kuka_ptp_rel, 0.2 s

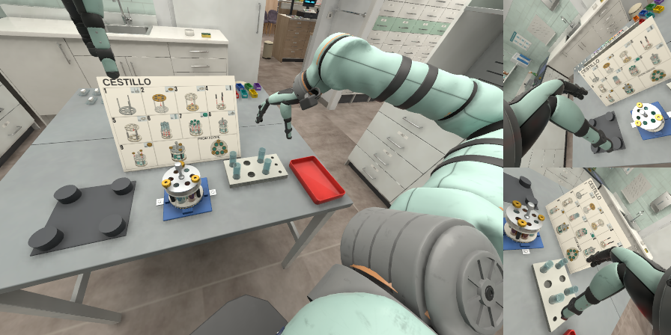R joints 136 119 -111 128 114 -75 48, 413 -362 241, 0 0 -100, 98 18 0, 81, tips 13 -10 103, 20 89 104, 6 90 105. L joints 134 32 -68 79 131 -123 119, 464 -65 412, 0 0 -100, -100 0 0, 81, tips 13 10 103, 20 -89 104, 6 -89 105. Torso joints 220. Base. Camera 140 -54 495, 52 -47 -71, -60 -80 9

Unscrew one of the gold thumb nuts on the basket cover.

L: PTP_REL {A1 -0.26, A2 -0.07, A3 0.20, A4 0.26, A5 -0.24, A6 0.21, A7 -0.32}
L: SET_thumb({thumb_x 0.0, thumb_y -2.9, thumb_z 1.0})
L: SET_index({index_x -0.1, index_y 6.1, index_z 1.0})
L: SET_middle({middle_x -0.1, middle_y 3.0, middle_z 0.0})
